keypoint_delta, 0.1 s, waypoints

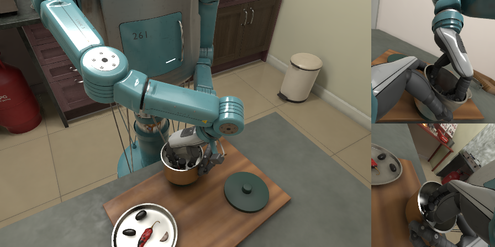R -6 564 417, 0 100 0, -94 0 34, 28, tips 15 25 125, 24 68 125, 6 69 126. L 7 557 420, -65 34 -68, -72 0 69, 96, tips 15 23 118, 21 -103 125, 5 -99 127. Base. Camera 633, 0 70 71, 100 0 0

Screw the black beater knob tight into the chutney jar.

R501501499504500505492500498t498499500i500500500m500499500 L499501499503501498496502504t497488504i498516504m500508501 B500501500
